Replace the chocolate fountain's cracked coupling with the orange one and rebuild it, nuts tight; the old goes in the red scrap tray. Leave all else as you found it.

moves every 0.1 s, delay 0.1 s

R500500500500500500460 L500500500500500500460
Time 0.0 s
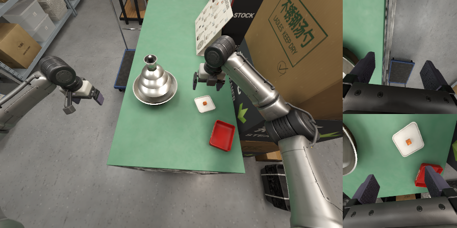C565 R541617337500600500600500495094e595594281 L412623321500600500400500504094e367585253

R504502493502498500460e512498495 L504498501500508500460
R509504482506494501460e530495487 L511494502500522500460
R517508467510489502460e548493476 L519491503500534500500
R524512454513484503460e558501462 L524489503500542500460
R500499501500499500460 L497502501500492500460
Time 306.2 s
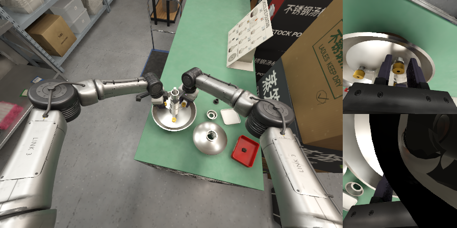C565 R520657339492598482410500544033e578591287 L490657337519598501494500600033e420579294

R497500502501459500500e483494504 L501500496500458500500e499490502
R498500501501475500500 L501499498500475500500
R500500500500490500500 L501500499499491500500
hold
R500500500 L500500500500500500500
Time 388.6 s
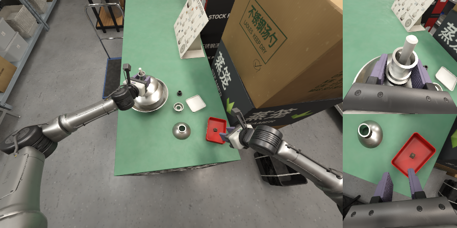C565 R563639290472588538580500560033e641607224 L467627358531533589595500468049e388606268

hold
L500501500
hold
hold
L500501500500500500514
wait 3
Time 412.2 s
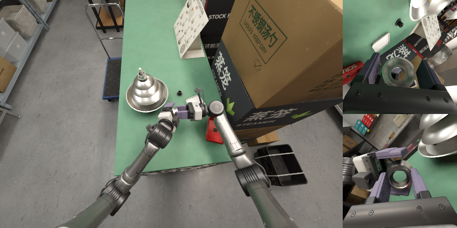C565 R508639316400506492497557582044e585644244 L505641319528547583472421554076e444657226

L500500500500500500460
L500500500500500500460
L500500500500500500460
L500500500500500500460
L500500500500500500460
L500500500500500500490
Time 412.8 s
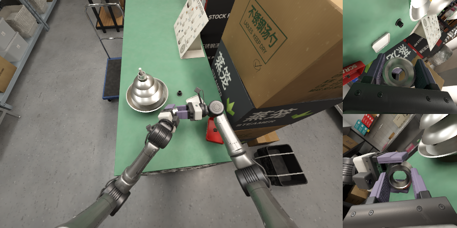C565 R508639316400506492497557582044e584644244 L505641319528548583472421554059e444657226

L500500500500500500490
L500500500500500500490
hold
hold
hold
hold
hold
R500500500500500500516
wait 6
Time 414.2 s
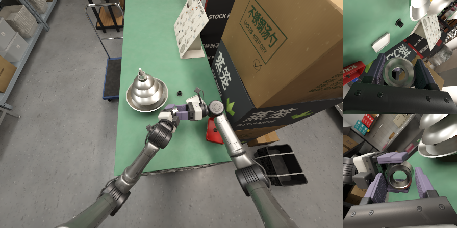C565 R508639316400506492497557582060e584644244 L505641319528548583472421554058e444657226

hold
R505499501
R514497502
R523495502501501499500
R530494501502502496500
R532495493505505489500
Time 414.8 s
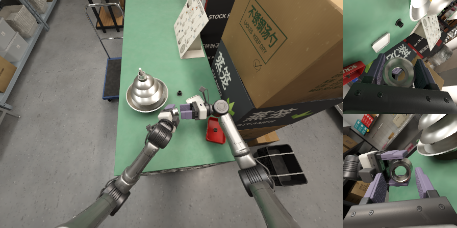C565 R515637316400507493498556583060e588643243 L505641319528548583472421554058e444657226

R532497483510509481500
R531498475513513476500
R530499472514514474500
R530498472515513473500
R530497473514513473500
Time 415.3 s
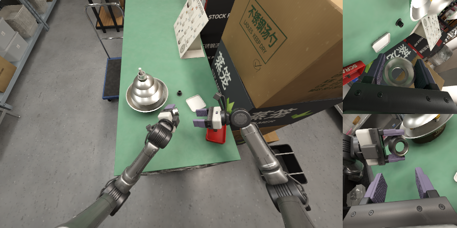C565 R532636306411543517533532589060e610638232 L505641319528548583472421555058e444657226

R528497476513512476500
R522498481511510481500
R514499488507506488500
R506499495503503494500
hold
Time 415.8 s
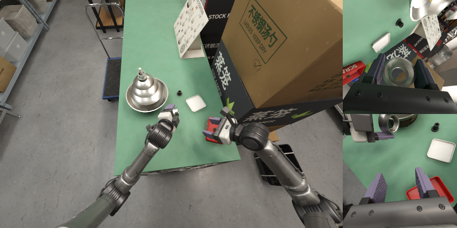C565 R543635296435564541554500584060e625630220 L505641319528548583472421555058e444657226

hold
hold
L495491505504505510500e491496512
L490482511509510520500
L486476516511512526500
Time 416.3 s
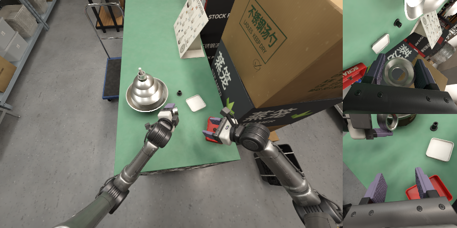C565 R544635296436564542554499584060e626630220 L504639320527547584482417552058e443656227

L486475516511513527500
L487475515512513528500
L487475516512514528500
L486475516511514527500
L486474516511513527500
